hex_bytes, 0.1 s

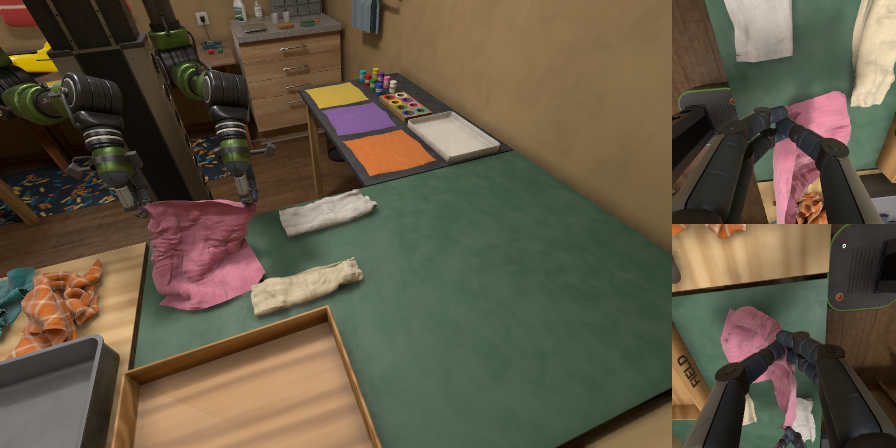R -447 433 504, 2 100 -6, -31 6 95, 0, tips 0 -5 145, 12 0 146, -12 5 148. L -226 456 564, 1 100 -6, 16 -6 -99, 0, tips 0 0 143, 12 -5 147, -12 2 146. Base. Camera 600, -3 70 72, 100 4 0

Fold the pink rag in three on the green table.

801828825800800800FFF8008008008008008008008008008077E3826800800800FFB800800800800800800800800800800800800
